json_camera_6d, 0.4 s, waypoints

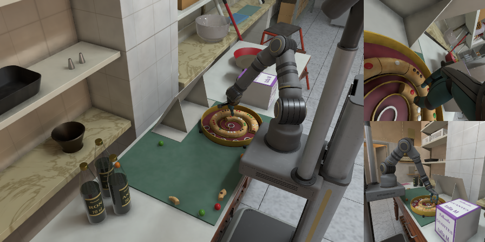R 267 -46 1674, 20 77 60, -4 -61 79, 14, tips 12 21 104, 13 58 105, 5 36 61. Base. Camera 1045, 0 -79 -61
{"arm": {"position": [0.267, -0.046, 1.674], "rotation": [-0.979, 0.182, 0.090, -0.040, -0.609, 0.792], "gripper": 0.014, "thumb": [0.012, 0.021, 0.104], "index": [0.013, 0.058, 0.105], "middle": [0.005, 0.036, 0.061]}, "base": [0.000, 0.000, 0.000]}

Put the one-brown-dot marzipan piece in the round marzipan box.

{"arm": {"position": [0.267, -0.075, 1.652], "rotation": [-0.979, 0.183, 0.091, -0.040, -0.607, 0.793], "gripper": 0.014, "thumb": [0.012, 0.021, 0.104], "index": [0.013, 0.058, 0.105], "middle": [0.005, 0.036, 0.062]}, "base": [0.000, 0.000, 0.000]}
